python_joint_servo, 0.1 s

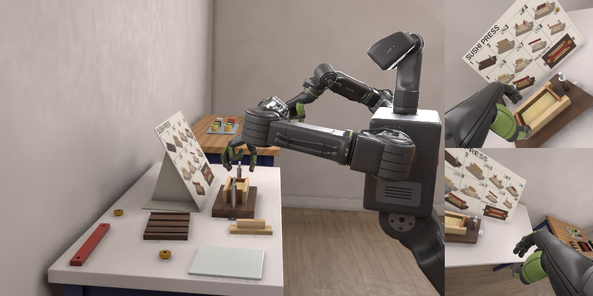R joints 123 80 -92 126 -99 91 -121, 401 -340 233, 1 3 -100, 97 -26 0, 22, tips 15 28 124, 24 65 126, 7 65 125, -10 40 66, -22 39 60. L joints 98 4 -89 89 61 -94 91, 505 -73 136, -1 1 -100, -99 -14 1, 56, tips 15 -11 125, 24 -82 125, 7 -82 125, -10 -41 62, -22 -39 57. Torso joints 380. Base. Camera 3 1406 528, 35 -91 -21, -93 -36 2
right.servo_j([2.149, 1.388, -1.610, 2.195, -1.725, 1.594, -2.104])
right.gripper.move(0.022)
right.move_thumb(0.015, 0.028, 0.124)
right.move_index(0.024, 0.065, 0.126)
right.move_middle(0.007, 0.065, 0.125)
right.move_ring(-0.010, 0.040, 0.066)
right.move_little(-0.022, 0.039, 0.060)
left.servo_j([1.708, 0.062, -1.552, 1.546, 1.066, -1.636, 1.591])
left.gripper.move(0.056)
left.move_thumb(0.015, -0.011, 0.125)
left.move_index(0.024, -0.082, 0.125)
left.move_middle(0.007, -0.082, 0.125)
left.move_ring(-0.010, -0.041, 0.062)
left.move_little(-0.022, -0.039, 0.057)
torso.move(0.380)
base.move(0.000, 0.000, 0.000)

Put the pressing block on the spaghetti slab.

right.servo_j([2.145, 1.391, -1.612, 2.198, -1.730, 1.590, -2.103])
right.move_middle(0.007, 0.066, 0.125)
right.move_little(-0.021, 0.039, 0.060)
left.servo_j([1.696, 0.255, -1.535, 1.809, 1.071, -1.528, 1.446])
left.gripper.move(0.057)
left.move_thumb(0.015, -0.010, 0.125)
left.move_index(0.024, -0.083, 0.125)
left.move_ring(-0.010, -0.041, 0.064)
left.move_little(-0.021, -0.039, 0.059)
torso.move(0.382)
